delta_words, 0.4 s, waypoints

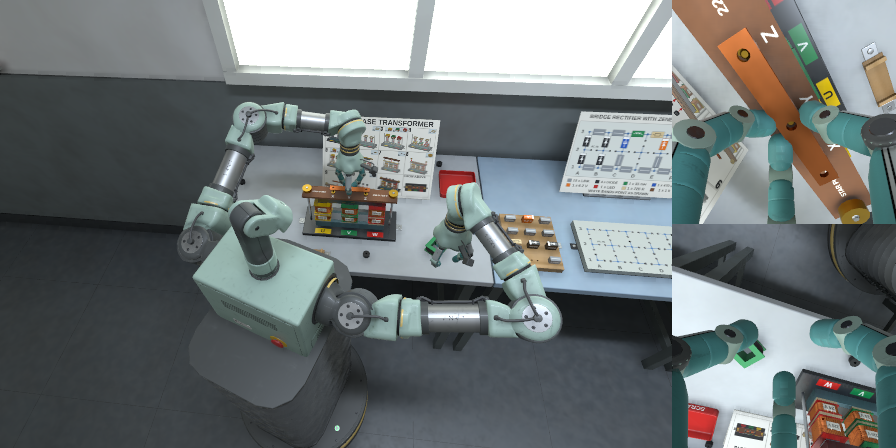R 268 926 560, 0 100 0, -96 0 29, 42, tips 0 -29 146, 25 14 146, -25 14 146. L 12 972 861, -1 99 -10, -11 -10 -99, 16, tips 0 20 147, 10 -9 144, -10 -9 144. Base. Camera 1175, -3 81 59, 100 3 0

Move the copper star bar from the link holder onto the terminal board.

R right 0 open 1t500499500i500500500m500500500 L down 7 close 15t500489495i496505497m503505498 B500500500
